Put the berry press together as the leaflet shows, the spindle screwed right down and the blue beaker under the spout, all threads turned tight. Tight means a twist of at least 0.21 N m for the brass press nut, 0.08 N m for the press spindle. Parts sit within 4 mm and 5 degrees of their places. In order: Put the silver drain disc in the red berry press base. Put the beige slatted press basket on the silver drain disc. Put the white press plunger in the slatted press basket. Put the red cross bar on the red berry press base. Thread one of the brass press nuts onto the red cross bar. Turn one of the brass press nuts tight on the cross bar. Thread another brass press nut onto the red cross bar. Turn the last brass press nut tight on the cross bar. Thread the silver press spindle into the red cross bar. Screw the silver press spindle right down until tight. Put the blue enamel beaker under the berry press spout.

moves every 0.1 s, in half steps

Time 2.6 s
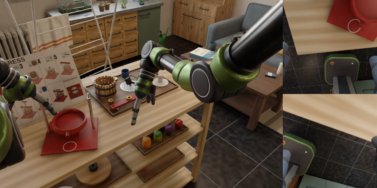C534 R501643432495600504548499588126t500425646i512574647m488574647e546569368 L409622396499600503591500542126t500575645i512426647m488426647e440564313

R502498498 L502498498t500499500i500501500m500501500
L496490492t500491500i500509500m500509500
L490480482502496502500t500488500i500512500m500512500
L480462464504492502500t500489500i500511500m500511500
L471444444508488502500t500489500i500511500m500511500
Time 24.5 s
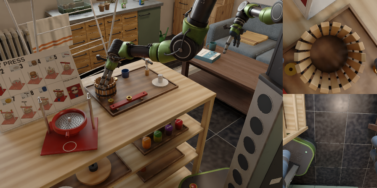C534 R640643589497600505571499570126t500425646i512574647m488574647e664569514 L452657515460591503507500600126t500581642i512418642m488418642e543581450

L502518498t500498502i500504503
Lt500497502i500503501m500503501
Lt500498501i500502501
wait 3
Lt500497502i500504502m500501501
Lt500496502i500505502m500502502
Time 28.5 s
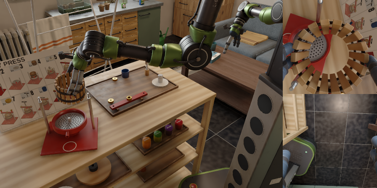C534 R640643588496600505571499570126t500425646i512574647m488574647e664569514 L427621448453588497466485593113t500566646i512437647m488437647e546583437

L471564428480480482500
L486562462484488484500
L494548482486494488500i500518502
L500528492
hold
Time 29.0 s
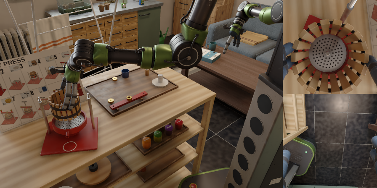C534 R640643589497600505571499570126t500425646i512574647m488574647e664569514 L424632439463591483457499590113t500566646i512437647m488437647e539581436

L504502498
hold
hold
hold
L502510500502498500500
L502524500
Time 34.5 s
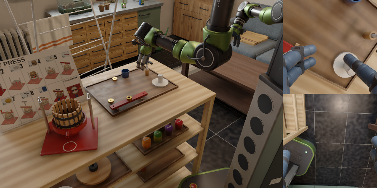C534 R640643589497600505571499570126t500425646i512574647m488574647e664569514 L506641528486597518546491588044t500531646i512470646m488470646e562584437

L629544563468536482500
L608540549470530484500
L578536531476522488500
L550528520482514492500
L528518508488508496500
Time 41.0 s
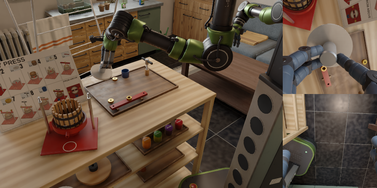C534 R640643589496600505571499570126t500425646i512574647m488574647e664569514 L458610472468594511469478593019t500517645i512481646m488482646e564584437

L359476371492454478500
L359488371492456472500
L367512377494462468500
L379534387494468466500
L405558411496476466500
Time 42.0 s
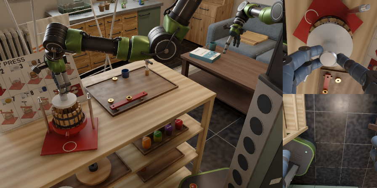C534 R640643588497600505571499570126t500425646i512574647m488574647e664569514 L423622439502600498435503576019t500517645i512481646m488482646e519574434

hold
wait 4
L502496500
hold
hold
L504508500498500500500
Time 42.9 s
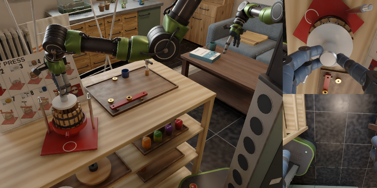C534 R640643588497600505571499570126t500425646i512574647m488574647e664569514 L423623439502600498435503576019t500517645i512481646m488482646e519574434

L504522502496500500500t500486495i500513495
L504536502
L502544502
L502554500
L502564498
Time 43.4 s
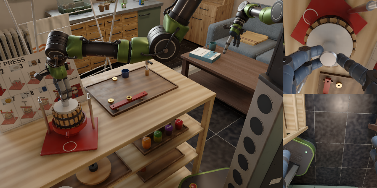C534 R640643589497600505571499570126t500425646i512574647m488574647e664569514 L423630439503600496435505575018t500518645i512481646m488483646e519574434

L504572498
L504572498
L504564498
L502552498
L502540498
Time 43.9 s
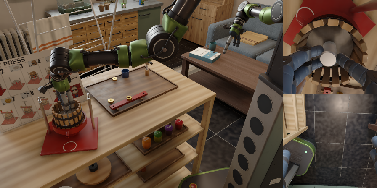C534 R640643588497600505571499570126t500425646i512574647m488574647e664569514 L423644439503600496435505575018t500518645i512481646m488483646e518573434

L502528500
L502518500
hold
hold
L502502498
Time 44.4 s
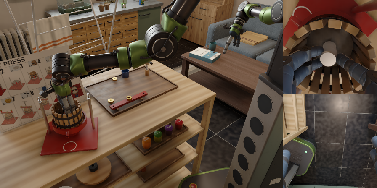C534 R640643588497600505571499570126t500425646i512574647m488574647e664569514 L423648439502600496435504575018t500517645i512481646m488483646e517573434

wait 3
Lt500493498i500506498m500506498
Lt500501500i500501500m500501500
Lt500502500i500499500m500499500
L502498500t500503500i500497500m500497500
L502490500t500504500i500496500m500496500
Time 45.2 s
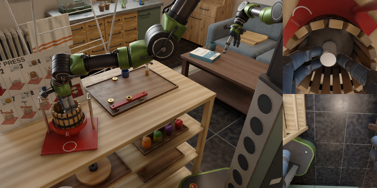C534 R640643588497600505571499570126t500425646i512574647m488574647e664569514 L423648439502600497435504575021t500519645i512481646m488482646e517573434

L502480500t500506500i500494500m500495500
L502462498t500508500i500493500m500494500
L504444500t500507500i500495500
L506428510500500508500i500499500m500498500
L512422526502502518500t500500501i500502500
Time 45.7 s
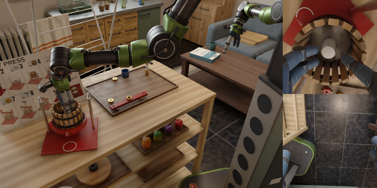C534 R640643588497600505571499570126t500425646i512574647m488574647e664569514 L423641440501600496434504575035t500527645i512474646m488475646e519574434

L529440566508506534500
L547466604512510546500t500498500
L569496629516510552500
L585516637518510550500
L601530633518508540500
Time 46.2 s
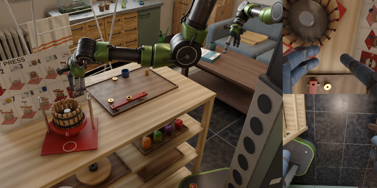C534 R640643589497600505571499570126t500425646i512574647m488574647e664569514 L431635459474596504441481578033t500525645i512476646m488475646e542582439

L613540625518506530500
L623546613516504514500
L631550599514504498500
L635554585510504480500
L639556573506504464500
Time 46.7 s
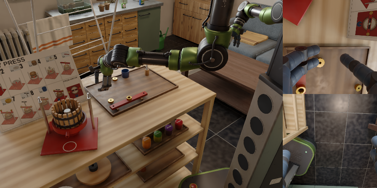C534 R640643589497600505571499570126t500425646i512574647m488574647e664569514 L451643481465593513446468578033t500525645i512476646m488475646e564584437

L639558559500504448500
L634558543493506436500
L616556527491506434500
L592550515489506440500
L560540505492504452500
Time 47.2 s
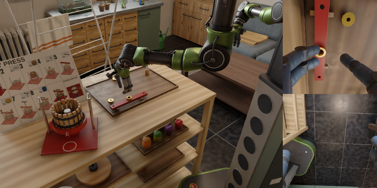C534 R640643589496600505571499570126t500425646i512574647m488574647e664569514 L478655491500599513440490580033t500525645i512476646m488475646e565584436

L536528502494502466500
L518518500496502478500
hold
hold
hold
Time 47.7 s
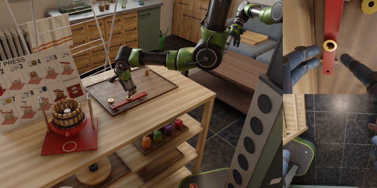C534 R640643589497600505571499570126t500425646i512574647m488574647e664569514 L484660492520598509441505581033t500525645i512476646m488475646e560584438

hold
L500516498t500505500i500495500m500496500
L502534498
L502548498
L502552498
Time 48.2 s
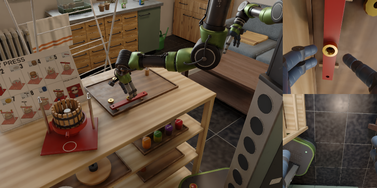C534 R640643588496600505571499570126t500425646i512574647m488574647e664569514 L484665492520598509441505581041t500530645i512471646m488472646e559584439

L500548498
L500540498
L502528498
L502516498
L502508498
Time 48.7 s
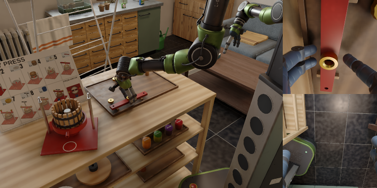C534 R640643589497600505571499570126t500425646i512574647m488574647e664569514 L484672492520598509441505581042t500530645i512471646m488471646e557584440

hold
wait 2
Lt500496500i500504500m500504500
hold
Lt500496500i500504500m500505500
Lt500496500i500504500m500504500
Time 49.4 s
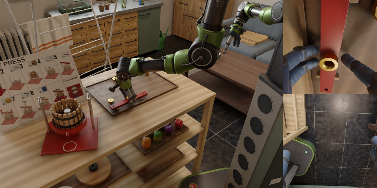C534 R640643589497600505571499570126t500425646i512574647m488574647e664569514 L484672492520598509441505581035t500527645i512474646m488475646e557584440

Lt500496500i500504500m500504500
Lt500496500i500504500m500504500
Lt500496500i500504500m500504500
Lt500496500i500504500m500505500
Lt500496500i500501500m500499500
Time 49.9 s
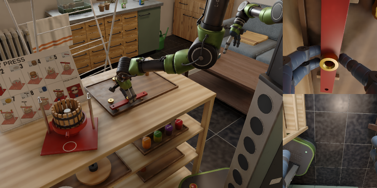C534 R640643588497600505571499570126t500425646i512574647m488574647e664569514 L484672492520598509441505581025t500521645i512479647m488479647e557584440

Lt500492497i500506498m500506498
Lt500483493i500513495m500514495
Lt500476488i500520492m500521492
L500496498i500519493
L500482498i500519493
L500464498500500504500t500478490
L498434498504504516500i500520493
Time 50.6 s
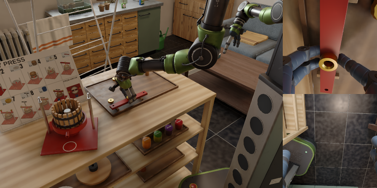C534 R640643589497600505571499570126t500425646i512574647m488574647e664569514 L484671492520598509441505581022t500519644i512480646m488480646e557584440

L496408496508508532500
L486378492510514548500
L468358486513520560500
L444354477509522562500
L422362467507522560500
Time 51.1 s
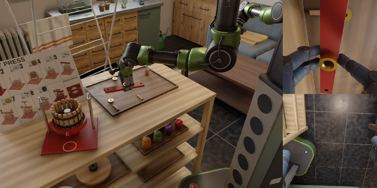C534 R640643588497600505571499570126t500425646i512574647m488574647e664569514 L480651491494599513450486585022t500519644i512480646m488480646e571583434

L402378455500522552500
L389394443494522544500
L381408431488522534500
L377422419484522522500
L375434407480522508500
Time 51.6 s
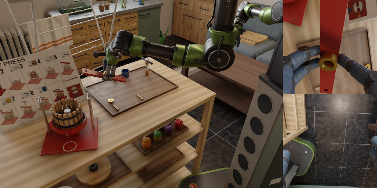C534 R640643589497600505571499570126t500425646i512574647m488574647e664569514 L459629481466593515470474592022t500519644i512480646m488480646e566584437

L377444399478522494500
L379452389476520476500
L385460381476518462500
L393470375480514448500
L405478373481512438500
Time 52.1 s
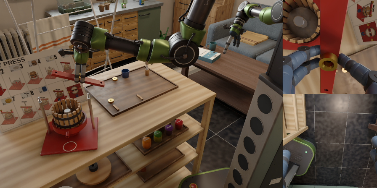C534 R640643589497600505571499570126t500425646i512574647m488574647e664569514 L433621458481598504483493598022t500519644i512480646m488480646e533579438

L425486385487508438500
L445494402491506442500
L467500432496504454500
L484504458498502468500
hold
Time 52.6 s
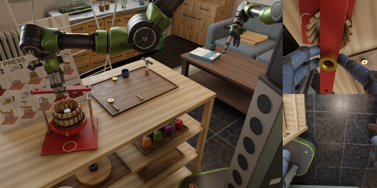C534 R640643588497600505571499570126t500425646i512574647m488574647e664569514 L423621440518598499487503599022t500519644i512480646m488480646e502562431

L500500490498500492500
L502496496
Lt500479491i500520492m500521492
hold
hold
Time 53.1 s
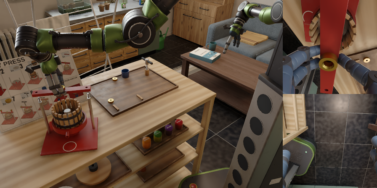C534 R640643589497600505571499570126t500425646i512574647m488574647e664569514 L423622439522598498487505599022t500519644i512480646m488480646e499560431

L502506500498502502500
L504514500494502502500
L504520500
L504520500496500502500
L504518498
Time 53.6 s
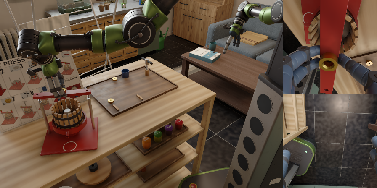C534 R640643588497600505571499570126t500425646i512574647m488574647e664569514 L423625439521598495488507599022t500519644i512480646m488480646e499560432

L504516498
L504522498
L504528498
L504532498
L504534498t500478490i500519493m500519493
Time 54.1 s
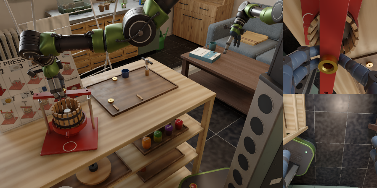C534 R641643588496600505571499570126t500425646i512574647m488574647e664568514 L423627439520598495487508599022t500519644i512480646m488480646e498559432

L502532498
L502524498t500478490i500514495m500520493
Lt500490496i500508498m500511497
Lt500491497i500508498
Lt500491497i500508498m500510497
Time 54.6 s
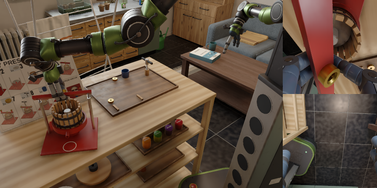C534 R640643588497600505571499570126t500425646i512574647m488574647e664569514 L422632439521598495487508599000t500504639i512495641m488494643e498559432

Lt500489495i500508497m500510496
Lt500488494i500508497m500511495
Li500509497
Lt500488494m500511495
L504490498
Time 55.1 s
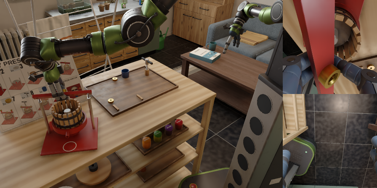C534 R640643589497600505571499570126t500425646i512574647m488574647e664569514 L422632439521598495487508599000t500503640i512497642m488495643e498559432

L504486498t500488494i500509496m500511495
L504482498t500487494m500512495
L504480498
L504478498i500510496
L502476498t500487493m500513494
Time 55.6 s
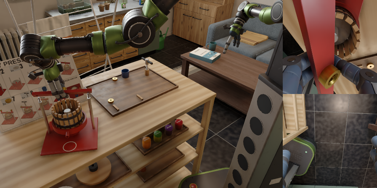C534 R640643588497600505571499570126t500425646i512574647m488574647e664569514 L423629439521598495487508599000t500503641i512497642m488496644e499560432

L502474498i500511495
L502474498t500486493
L504476500
L504480500
L504486500t500486492i500511495m500514493
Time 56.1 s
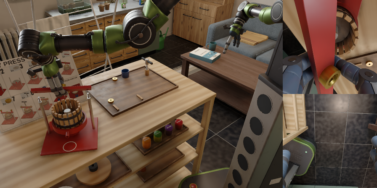C534 R640643588497600505571499570126t500425646i512574647m488574647e664569514 L423625439521598495487507599000t500502641i512497643m488496644e499560432

hold
L502492498
Li500512494
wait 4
L504494498
hold
hold
L504494498
B500501500
